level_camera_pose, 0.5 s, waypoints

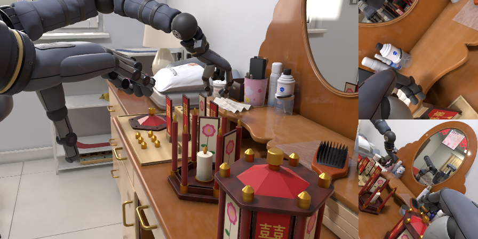R -94 140 413, 31 86 40, 53 -50 68, 96, tips 15 -12 123, 21 106 124, 4 106 125, -13 107 122, -28 104 102. L 114 263 1029, -3 99 17, -98 0 -21, 23, tips 15 -28 124, 24 -66 125, 6 -66 125, -10 -40 66, -21 -39 60. Base. Camera 462, 0 32 95, 100 -1 0
R477535353531586540553450568096t500500500i500500500m500500500r500500500l500500500 L529566507497599517402500479023t500500500i500500500m500500500r500500500l500500500 B500500500

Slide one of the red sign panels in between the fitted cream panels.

L528571514495598517405500469023 B499500500
